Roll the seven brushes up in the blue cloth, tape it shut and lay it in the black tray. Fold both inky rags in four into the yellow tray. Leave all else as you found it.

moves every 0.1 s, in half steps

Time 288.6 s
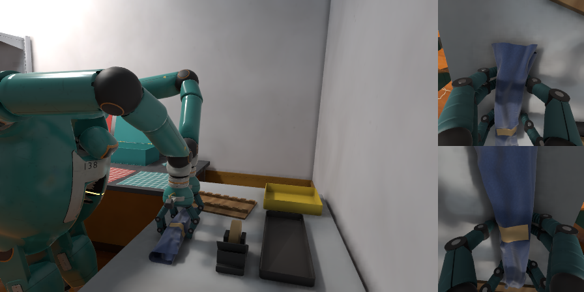C509 R475598449500600500401500515056t500463646i512536647m488536647e451497392 L477599475500600500599500486032t500525645i512476646m488476646e470484525

hold
Rt500502500i500498500m500498500
Rt500510500i500490500m500490500
Rt500512500i500488500m500488500
Rt500512500i500488500m500488500
Rt500512500i500488500m500488500
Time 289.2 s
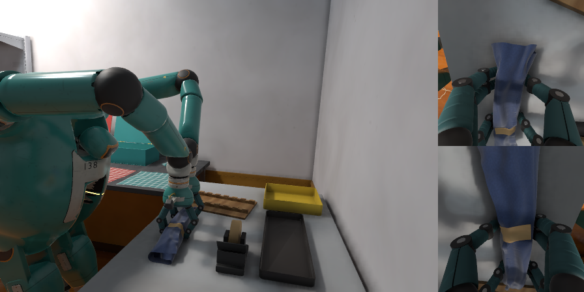C509 R475598449500600500401500515036t500473646i512526647m488526647e451497392 L477599475500600500599500486032t500525645i512476646m488476646e470484525

Rt500505499i500497499m500497499
Rt500510497i500493498m500493498
Rt500514495i500490497m500489497
Rt500514496
hold
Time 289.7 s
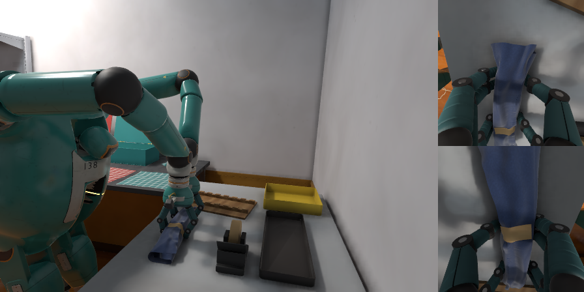C509 R475598449500600500401500515034t500473646i512524647m488525647e451497392 L477599475501600500599499486032t500525645i512476646m488476646e470484525

hold
hold
hold
hold
hold
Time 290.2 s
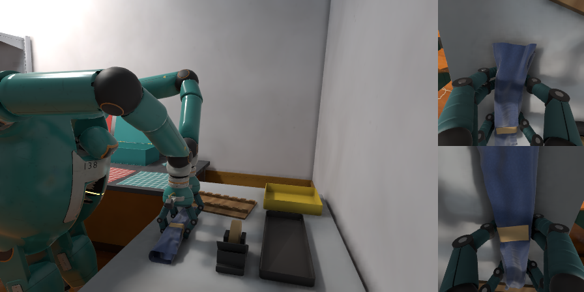C509 R475598449500600500401500515034t500473646i512524647m488525647e451497392 L477598475501600500599499486031t500525645i512477646m488476646e470484525

Rt500513496i500492498m500490497
Ri500491498
hold
Rt500510498i500494499m500493499
hold
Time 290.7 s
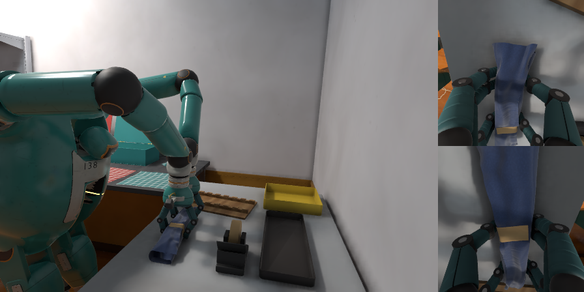C509 R475598449500600500401500515034t500473646i512524647m488524647e451497392 L477598475501600500599499486031t500525645i512477646m488476646e470484525

Rm500493498
Rt500510497
hold
hold
hold
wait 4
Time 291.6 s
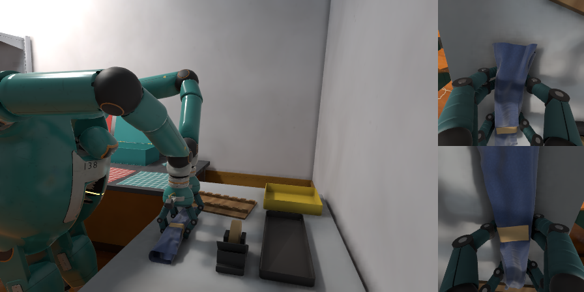C509 R475598449500600500401500515034t500474646i512524647m488525647e451497392 L477598475501600500599499486031t500524645i512477646m488476646e470484525

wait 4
L500502500
R500500500
R500496500 L500500500
R500494500 L500496500
R500492500 L500494500
R500492500 L500492500
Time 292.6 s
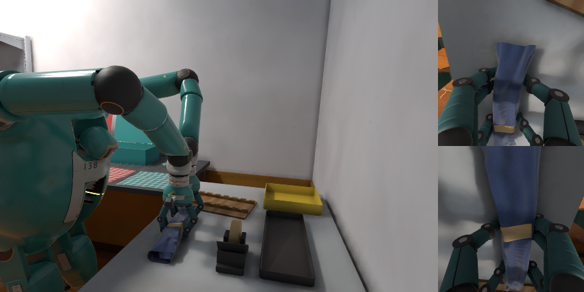C509 R475597449500600500401500515031t500475646i512524647m488524647e451496391 L477597475501600500599499486028t500523645i512477646m488477646e470483525

R500490500 L500492500t500496499i500504499
R500488500 L500490500t500496499m500504500
R502488500t500505499i500496499m500496499e498486502 L500488500t500496499i500504500m500504500
R500488500t500506499i500495499m500495499 L500486500t500496499i500504500
R500486500t500506498i500495498m500495499 L500488502t500496499i500504500m500504499
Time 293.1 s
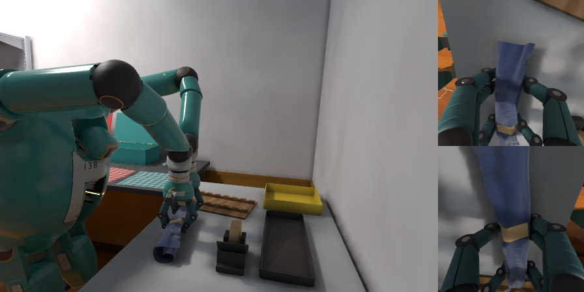C509 R475594448500600500401500515020t500482644i512519646m488519646e450494391 L477594475501600500599499486019t500518644i512482645m488482646e469481526

R500488500t500506498i500495498m500494499 L500490500t500496499i500504499m500504499
R500490500t500506498i500495499 L500492500
Ri500495499 L500494500
R500498500 Lt500498500i500502500m500502500
Lt500499500i500501500m500501500
